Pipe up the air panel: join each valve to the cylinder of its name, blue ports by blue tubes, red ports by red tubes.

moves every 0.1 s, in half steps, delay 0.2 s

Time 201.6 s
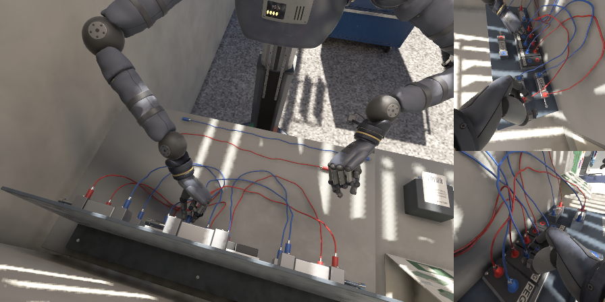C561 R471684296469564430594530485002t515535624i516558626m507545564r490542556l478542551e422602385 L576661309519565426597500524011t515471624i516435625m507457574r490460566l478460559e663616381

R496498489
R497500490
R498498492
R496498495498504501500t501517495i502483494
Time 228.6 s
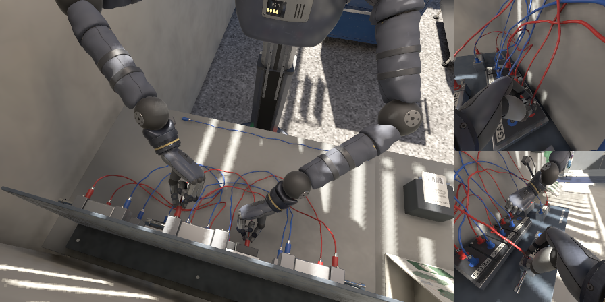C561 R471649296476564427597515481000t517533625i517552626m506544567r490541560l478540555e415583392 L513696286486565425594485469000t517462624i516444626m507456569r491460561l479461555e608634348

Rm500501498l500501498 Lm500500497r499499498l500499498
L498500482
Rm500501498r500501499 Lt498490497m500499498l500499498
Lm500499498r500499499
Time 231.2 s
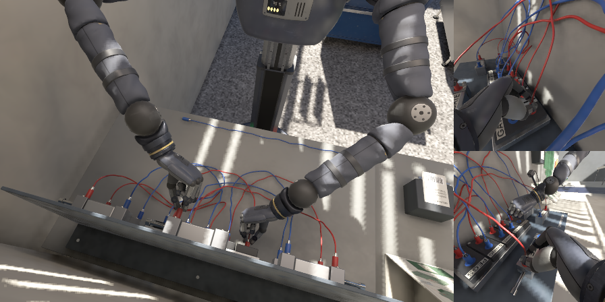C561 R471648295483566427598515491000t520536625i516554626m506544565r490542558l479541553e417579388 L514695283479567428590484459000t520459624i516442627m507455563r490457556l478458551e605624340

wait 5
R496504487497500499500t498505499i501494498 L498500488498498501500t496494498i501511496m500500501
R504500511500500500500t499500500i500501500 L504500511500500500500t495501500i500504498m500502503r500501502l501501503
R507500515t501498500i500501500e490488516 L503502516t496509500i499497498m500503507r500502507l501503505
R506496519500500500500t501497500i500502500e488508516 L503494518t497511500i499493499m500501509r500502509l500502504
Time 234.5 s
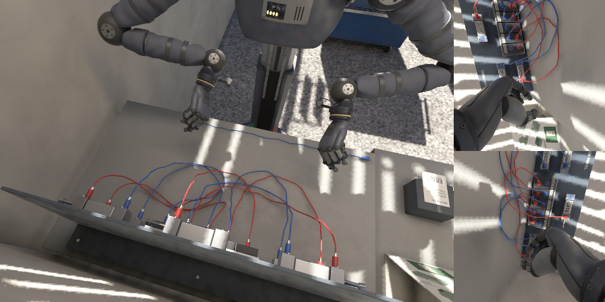C561 R462676374426563477533505406011t515529624i515565625m506543574r490540566l478539560e413623422 L586680339551563441578494562011t515472624i515435625m506456574r490460566l479461559e658631390

R488542562497532499500e522538531 L576532548497464503500
R488542561497532499500e524540549 L577530545497464503500
R488540561497532499500e524538562 L577530545499464503500
R487540559497532499500e524532564 L573530544498464501500
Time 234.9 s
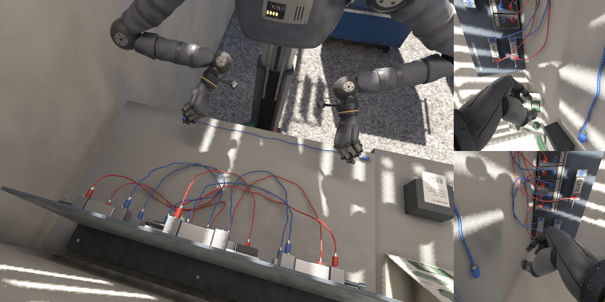C561 R459687390423564497506502400011t515529624i515565625m506543574r490540566l478539560e418634431 L605688350564563457557498582011t515472624i515435625m506456574r490460566l479461559e663626399

R490544549498526501500e525528559 L562536537498470501500
R492548536498518501500e526524555 L549542529498476501500
R496546520500510500500e522518543 L530544516500486500500
R499540509500504500500e518514532 L513542507500494500500
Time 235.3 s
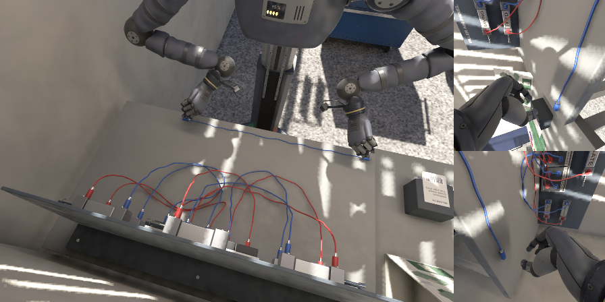C561 R457696401424564510487500401011t515529624i515565625m506543574r490540566l478539560e424640444 L620696359572564472537500593011t515472624i515435625m506456574r490460566l479461559e665625403

R499524503e510508518 L503526503
hold
R500500500499500498500 L500500500
hold
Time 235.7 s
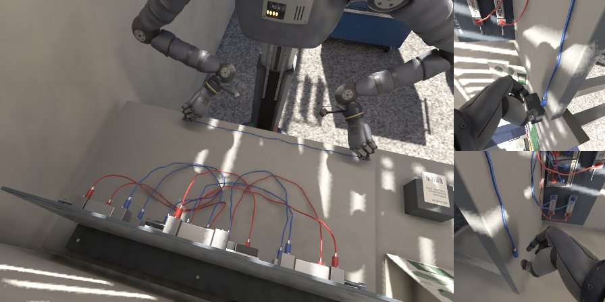C561 R457702402424564512485500401011t515529624i515565625m506543574r490540566l478539560e426642448 L621701360572564474534500594011t515472624i515435625m506456574r490460566l479461559e663627404

hold
R502520499500498500500e509506510 L500520500501502502500
R504536499501496502500e516512518 L500540500501504502500
R503538501501496502500e515512514 L500540500
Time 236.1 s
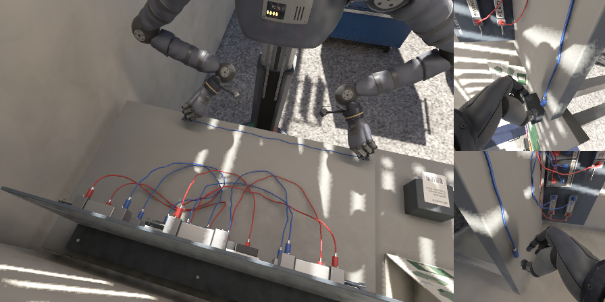C561 R457704402424565511485500401011t515529624i515565625m506543574r490540566l478539560e427642449 L621703360572564473535500594011t515472624i515435625m506456574r490460566l479461559e663628404

R501530502 L498530501
R500516500 L498518501
hold
R500502500 L500502500t501499500i500501500
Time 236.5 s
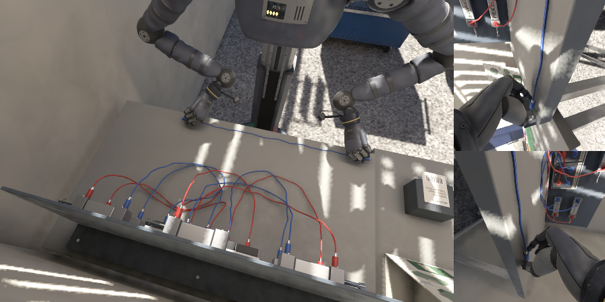C561 R457710402424564510487500401011t515529624i515565625m506543574r490540566l478539560e430644451 L621710360572564472536500593011t514472624i515435625m506456574r490460566l479461559e661631405

Lt501493499i501506499m500500499r500500499l500500499
Lt502487497i502512497m500500497r500500497l500500497
Lt502486496i502513496
Lt501493498i501508498m500500497r500500497l501500497
Lt500503501i500499501m500500497r500500497
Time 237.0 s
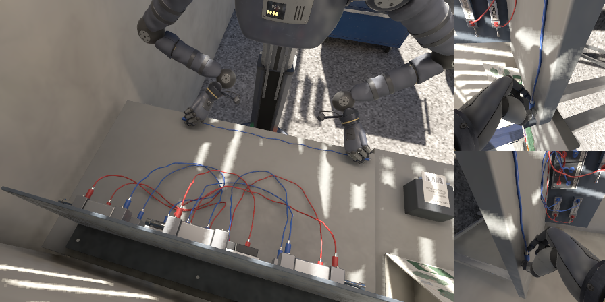C561 R457710402424564510487500401011t514529624i515565625m506543574r490540566l478539559e430645451 L621710360571564472536500593004t515466623i516439625m506456573r490460565l479461558e661631405

Rt501504500i500496500 Lm500500497l500499498
Ri501495500 Lt501497499i501504499r499499499
Rt501505500 Lt502489497i502510497m500500498r499499499
Rt501504500i501493500 Lt502486496i503513495m500500497r500499498l500499498
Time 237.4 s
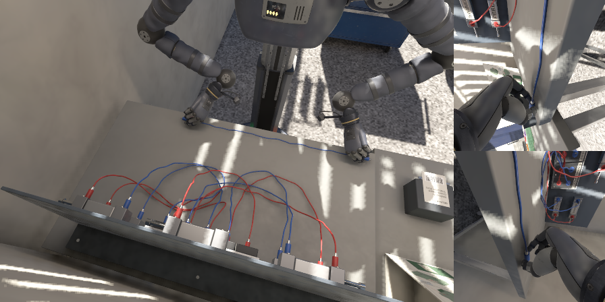C561 R457710402424564510487500401010t514529624i515565626m506543574r490540566l478539560e430645451 L621709360571564472536500593004t515467624i516440625m506456569r491460561l479460555e661631405

Rt501504500i501493500 Li502513495r500499497
Rt500504500i501492499 Lt501487496i502514495m500500497l500499498
Rt500501500i501492499 Li502515495r500499498l500499498
Rt501506498i502488496m500500499l501500499 Li502514495m500499498r500499498
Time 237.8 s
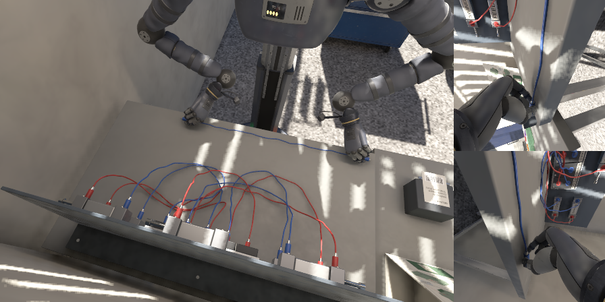C561 R457709402424564510487499401003t515534624i515561627m506544574r490540566l478539560e430645451 L621709360571564472536501593001t515464623i516441624m506456566r490459558l479459553e661631405

Rt502513496i503483494m500500497r500500497l501500497
Rt502518493i504479491
Ri504481492m500500497r500500497l501500497
Ri504480493m500500497r500500497l501500498
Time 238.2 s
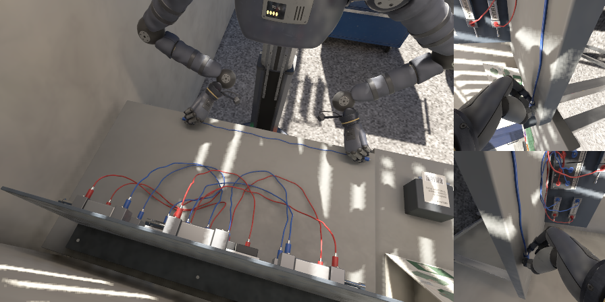C561 R457709402424564510487499401002t515535624i516559626m506544573r490540565l479539558e430645451 L621709360571564472536500593001t515464623i516441625m506455563r490458556l478458551e661631405

Rt502517494m500500497l500500498
Ri502479492m500500497r500500497l500500498
hold
R503506503503498497500t504517494m500500497r500501497l500501498 L501500502
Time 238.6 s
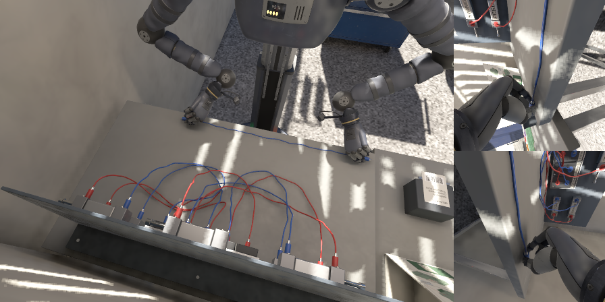C561 R457709402423563510486499401000t514536624i519559627m506544569r490540561l479539555e429644451 L621709360571564472536501593001t515464623i516441625m506455563r490458556l478458551e661631405

R503488503503496497500 L501482502502504499500
R503468501503492497500i501480492m500500497l500501498 L500460500502508499500
R501452496502484499500t504514495i500483493r499501498 L492446496502518499500t501492498i501510497m500500499r500499499
R505446488500476500500t504509498i499488496m500501498l500501499 L480446490501526497500t501497499i501505498
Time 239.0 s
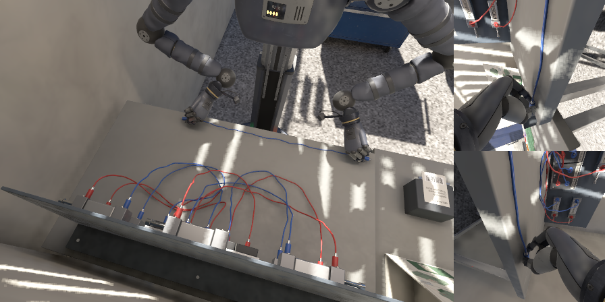C561 R457707402424564509488500401000t514536624i519558627m506544565r490541558l479540553e428643451 L621707360571564471538500593002t515464623i516441625m506455563r490458556l478458551e663628405

R515446466499472498500t504508498i501490497r500501499 L454452475501530497500t501496499r500499500
R524448442499470498500t502510497i501491497r500502500 L431458459503532497500i501505499m500500501
R530450430500470500500 L420462452503532497500t501494498
R532450427502472499500e489496459 L419464450501532497500t501493498i501506498
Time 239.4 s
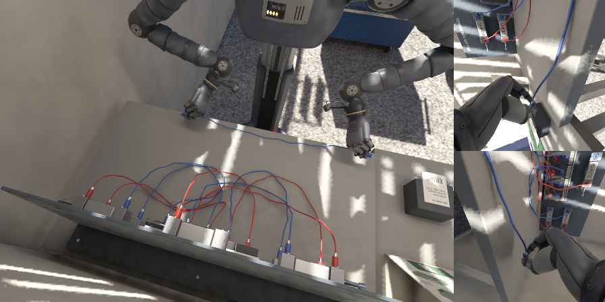C561 R459696397424565495506500400003t517534625i516558626m506545563r490542556l478541551e422638449 L614696356565564459555498584003t515466624i516441624m506455562r490457556l478458551e665623401

R532450427501472497500e488494456 L419464450501532497500t501492497i501508497
R532450427499470498500t500510497e489492459 L420464452504532499500t501490497i501510497
R532450427500470500500t500511497i502489497e490492461 L420462452504532499500t501488496i501511496m500500499
R532450427499470498500t500513496i502487496e491490459 L420462452501532497500t501487496i502513496
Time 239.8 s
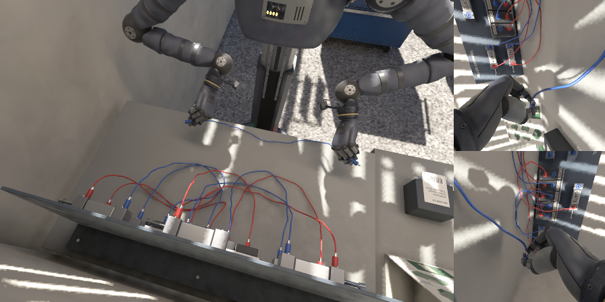C561 R466685380427565480528501404002t517534624i516558626m507545563r490543557l478541551e420637441 L596688344555563446573495568002t515465623i516441625m506455563r490457556l478458551e662628395

R532452427499470498500t501515495i503485495r500500499e491486457 L420464452501532497500t502486495i503514495
R530452428499470498500t501517494i503484494e491484452 L420464452502532499500
R530450428499470498500t501518493i503482493 L421464449502532499500t502485495
R530450430499470498500t501519493i502481492 L421464449503532497500i501515494
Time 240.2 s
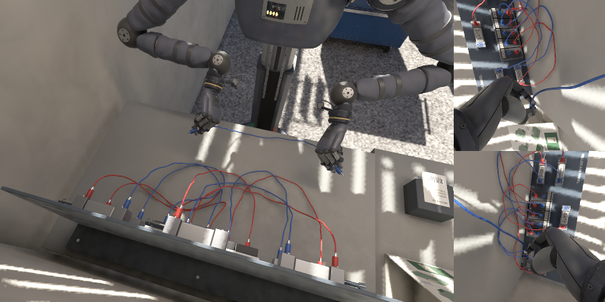C561 R474674364434566464549501413002t516535624i516558626m507545563r490543556l478541551e419634431 L578680334542563435587492549002t515465623i517442625m506455562r490457556l478458551e656632386

R532450427499470498500 L422462451503532497500e463502436
R532450427501470497500t501518494i503482493 L420462452502532499500e461496435
R529450426502472499500 L421464449502530499500e459492435
R529452426499472498500 L421464449502530499500
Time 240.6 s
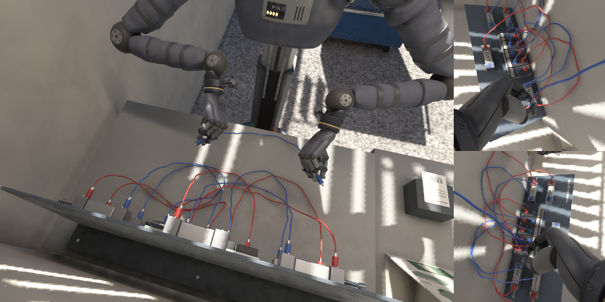C561 R481663347444566450567500426002t516535624i516558626m507545563r490543556l478541551e418630419 L560672323527564428596489527002t515465623i516442625m506455562r490457556l478458551e647633373

R531454425499470498500 L421464449504532499500
R531458425499468498500 L422464451503532497500
R532462423499468498500 L419468450501532497500
R532468421501468497500 L419480450504532499500
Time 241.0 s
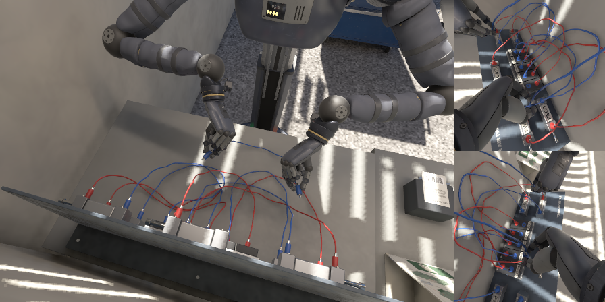C561 R487654333455567441580500439002t516535624i516558626m507545563r490543556l478541551e418625411 L544665313513565425599488507002t515465623i516442625m506455562r490457556l478458551e640631362

R531476419501468497500 L429516455504530499500
R531484419499468498500 L441552460502524499500
R529492420499470498500 L453576464502518499500
R521500420501474497500 L461580464502516499500
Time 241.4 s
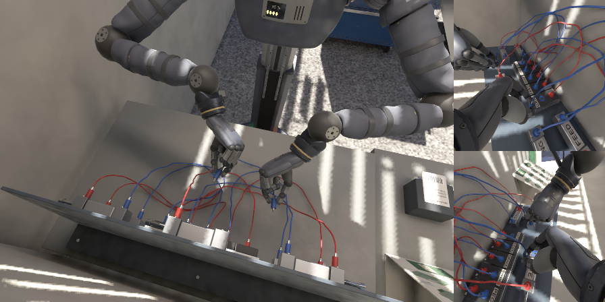C561 R495647313473567431593500463002t516535624i516558626m507545563r490543556l478541551e420616396 L525664301496566425597485481002t515465623i516442625m506455562r490457556l478458551e626627349

R509512428502482499500 L470570459500510500500
R499518437500490500500e518478465 L477554453500506500500
R495520451 L484538457
R493518464t501516495i503485495 L491524463
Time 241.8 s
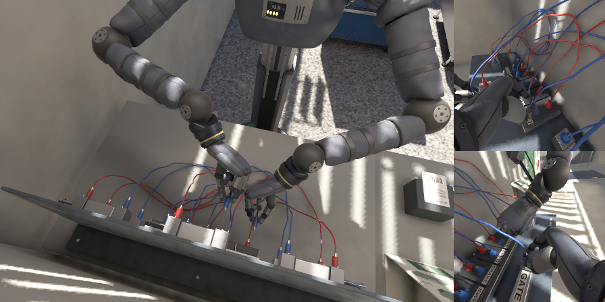C561 R499648296485568428598499478002t516535624i516558626m507545563r490543556l478541551e424611386 L516679292489567426595485472002t515465623i516442625m506455562r490457556l478458551e616629346

R495512483t501514495i503486495 L496512480t502488496i502512496
R499502496t500510497i501491497 Lt502493498i501507498
Rt500509497 Lt502494499i501505499
Lm500500501
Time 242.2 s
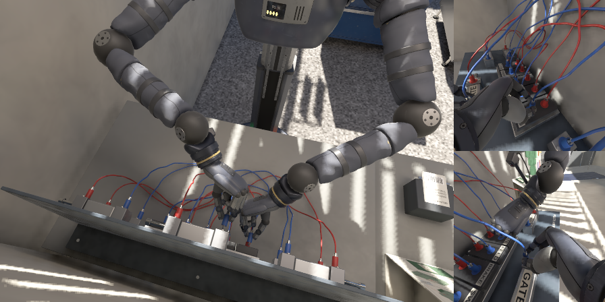C561 R498651289485568428598499479002t516535624i517558626m507545563r490543556l478541551e426610384 L514684285488567427595485471002t515465623i516441625m506455562r490457556l478458551e612628344

Li501506498
Lt500493498i501507498
hold
hold
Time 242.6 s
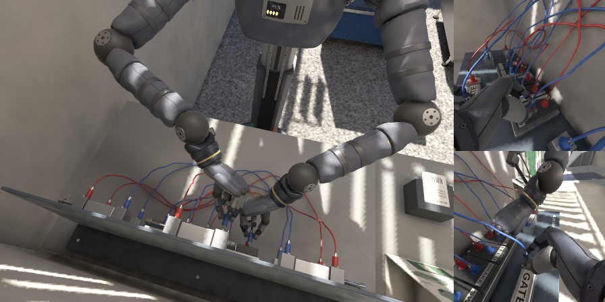C561 R498650290485568428598499479002t515534624i516558626m507545563r490543556l478541551e426610384 L514684286488567427595485471002t516465624i516441625m506455563r490457556l478458551e612628344

R501494497494508502500t501512497i502489497m500500501r500500501 L495498497t501492498i501509497r499501501
R502488493489516506500t501516495i502485495 L492494494502498499500t502487496i502513495r499500500
R501490491490512503500m500501500 L493494490i502514495
R496494489i503484494m500500499r500500499 L496498489
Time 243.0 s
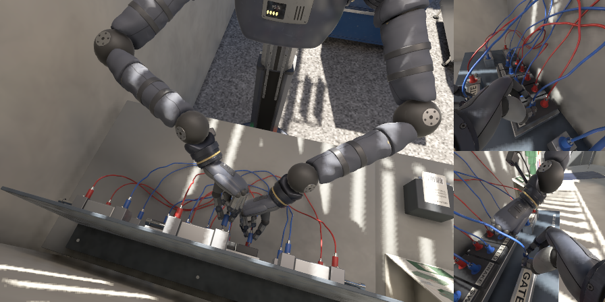C561 R498650289482566427597499476002t515535624i516559626m507545564r490543556l478541551e427613384 L514683285488567427595485471002t515465624i516441625m506455563r490457557l478458551e611628343

R496498487 L498502488i502513496
R494500489500498500500 L498502488500502500500
R492500488t501519493i503481493 L500500487t501485495i503514495
R491502486501498502500t501522491i503478491 L500500487t501482493i503517493
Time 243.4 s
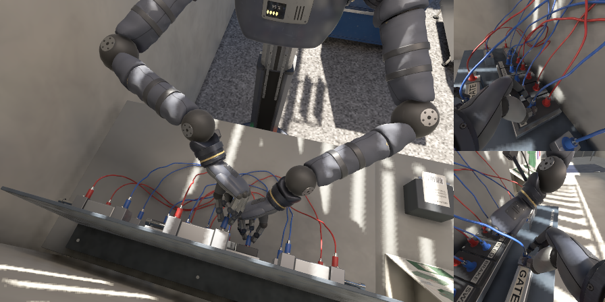C561 R498648287479563426596499472002t516535624i516558626m507545563r490543556l478541551e428613384 L513683283489568427595485472002t516465624i516442625m506455563r489457556l478458551e610626342

R491504484t501525490i504476490 L500502485t501479492i503520492
R491506484500498500500t501527488i501472486 L499504484t501476491i503523490m500500499
R491504484t504528487i499469484 L500502481498498501500t502474489i505525488
R487502479498498501500t507530486i505468484 L501502477t502471487i505528486
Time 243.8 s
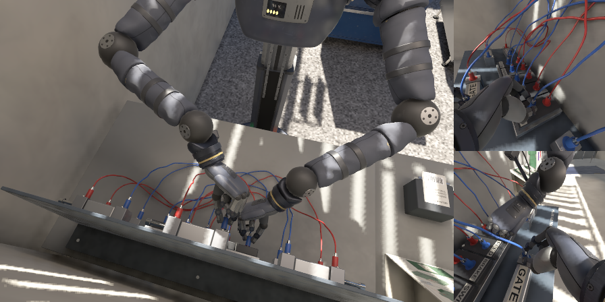C561 R497648287479563426596500473000t515537624i522558627m507545563r490543556l478541551e428612383 L513683283488568427595485471001t516464624i516442625m506455563r489457556l478458551e610626342

R486504477i504468484 L499502475
R486506475500498500500i505468484 L498504473500500500500
R486506475 L500504473t501472487
hold
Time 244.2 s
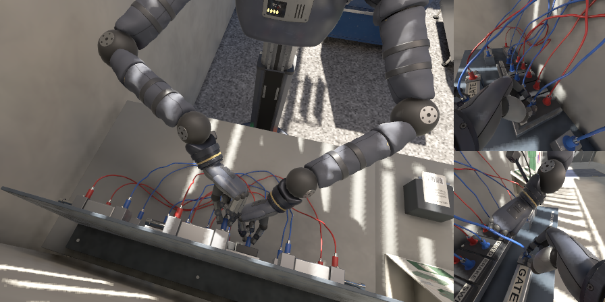C561 R497648286482563425597499476000t514536624i517558626m507545563r490543556l478541551e428611383 L513683282488568427595486471000t517464624i516442625m506455562r489457556l478458551e609625342

L500504475497500499500
hold
hold
hold
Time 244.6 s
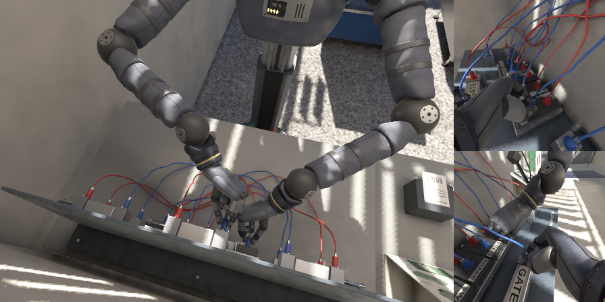C561 R497648286483563425597499477000t515536624i516558626m507545563r490543556l478541551e428611383 L513683282488568427594486471000t517463624i516442625m506455562r489457556l478458551e609625341

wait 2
L498504473
hold
L499504471
hold
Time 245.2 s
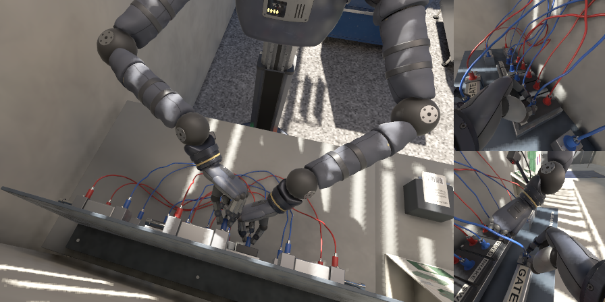C561 R497648286483563425597499477000t516536624i516558626m507545563r490543556l478541551e428611383 L513683282488568427594485470000t517463624i516442625m506455562r489457556l478458551e608625341

hold
hold
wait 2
R493502490t502516494i502483494 L501502489t500485495i502515495
R501500502500500500500t500499500i500499500 L501500504500500500500t499500500i500501500
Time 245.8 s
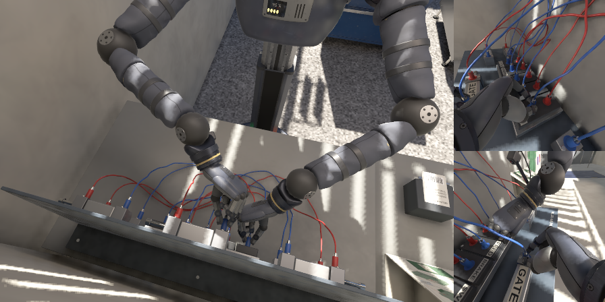C561 R497648286483563425597499477000t516536624i516558626m507545563r490543556l478541551e428611383 L513683282488568427594485470000t517463624i516442625m506455562r489457556l478458551e608625341

R501502502500498500500t500499500i500501500 L502504506t500501500i500499500
Rt501498500i501502500 Lt501502500i500498500
Rt500497500i500503500 L501498502t501503499i500497499
R499500504t500494500i499507499m500500502r500499502l500499501 L499498503498500501500t501503500i500497500
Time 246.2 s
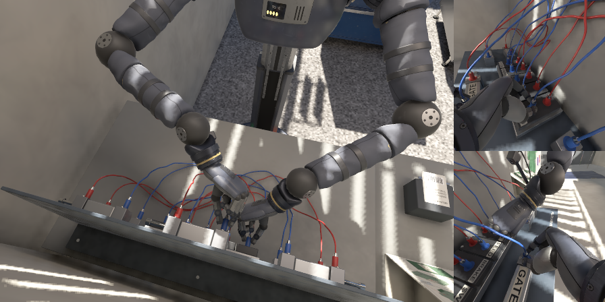C561 R497649286483563425597499478004t515534624i516560627m507545563r490543556l478541551e427611384 L513683282488568428594485470004t517466624i516440626m506455562r489457556l478458551e610626342

R502504506t500496500i499505499m500497504r500497503l500499504 L500504508496498501500t500503500m500500501
R503506510502502499500t500498500i499503499m500499507r500498506l500499503 L502508514494496502500t499503500m500500502r500500503l500500503
R506506513503504501500m500500504r500499504l501499505 L503508518494494502500t498502500i499499500m500501507r500502506l501502505
R507506515i500499500m500500503l501499504 L503506518494494502500m500503506r500501504l501503504
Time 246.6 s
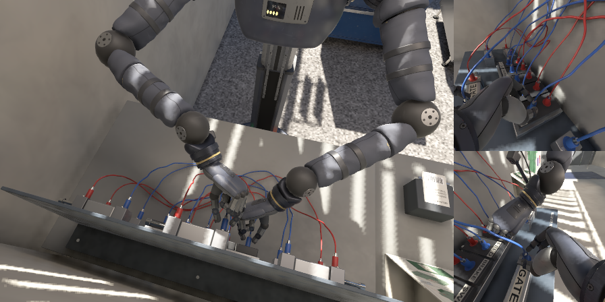C561 R498649287483563425597499477011t515529624i515566626m507543566r490541559l478540554e427612384 L513683284488566426595485472008t517469624i516436625m506455563r489457556l478458551e611628344

R506504511m500500502r500500502l501499504 L502504512m500501507r500502505l501502504
Rr500500502l500500502 Lm500499504l500501504
Rm500500502r500500502 L499500498498500501500m500499504r500501503l500500503
Rm500500502r500500502l500500501 Lr500500502
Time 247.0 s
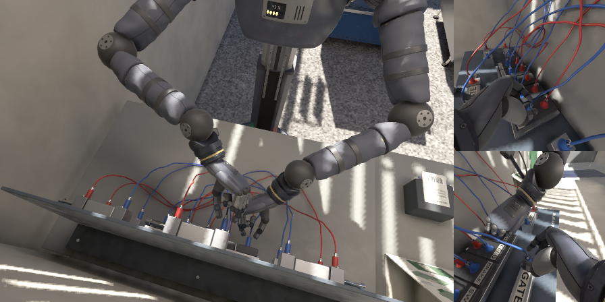C561 R499650290481564425597500476011t515529624i515566626m507543570r490540562l479539558e427613385 L514684287490564424596485475009t516470624i515435626m507458569r490459562l479461556e612632347

Rm500500502r500500502 Lm500500502
Rm499500502 L501500502
Lt500501500
Rm500501502
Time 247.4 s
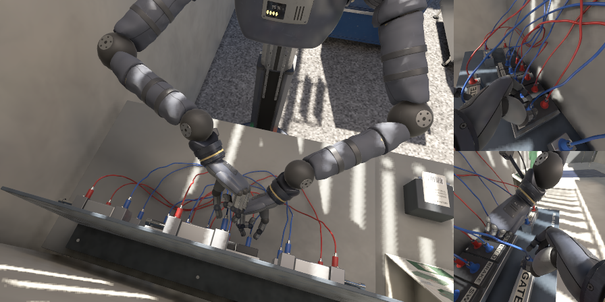C561 R499650290481564425597500476010t515529624i515565626m507543572r490540565l479539560e427613385 L514685286490563423596485475010t515471624i515435625m507457574r490459565l478461559e612632347

Rt500504500i500495500 Lt500497500i501505500
R499498503502502499500t499505500
R499496503i500494500 L502498499501500497500t500496500i501505500
Rt500505500i501494500 Lt499497500i500505500
